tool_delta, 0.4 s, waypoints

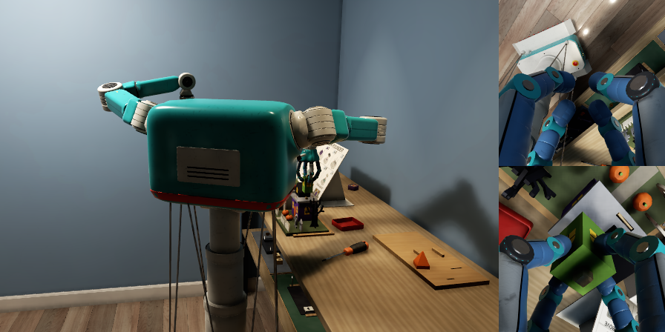R 238 469 1744, 0 100 0, -17 0 99, 29, tips 0 -20 123, 21 0 123, 0 22 123, -21 0 122. L -250 301 1803, -1 100 0, -8 0 100, 20, tips 0 17 123, 17 0 123, 0 -17 123, -17 0 123. Base. Camera 658, 0 23 97, 100 0 0

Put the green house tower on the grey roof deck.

R502504509499500500486t500512495i485500494m500484493r514500494 L500499500500500499501i500500500m500500499r499500500
